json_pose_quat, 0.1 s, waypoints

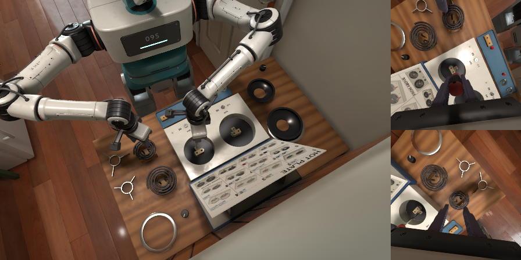R 400 -170 972, -1 0 -100, -71 -71 0, 45. L 455 44 973, 0 0 -100, -98 20 0, 32. Base. Camera 752 -65 1809, -35 12 -93, 36 93 -1
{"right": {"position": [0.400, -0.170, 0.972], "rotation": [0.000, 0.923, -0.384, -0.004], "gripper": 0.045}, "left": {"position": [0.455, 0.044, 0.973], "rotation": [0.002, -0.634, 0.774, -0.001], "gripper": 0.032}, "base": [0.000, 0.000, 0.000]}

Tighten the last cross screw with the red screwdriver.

{"right": {"position": [0.400, -0.169, 0.973]}, "left": {"position": [0.455, 0.044, 0.957], "rotation": [0.006, -0.602, 0.798, 0.000], "gripper": 0.023}, "base": [0.000, 0.000, -0.001]}
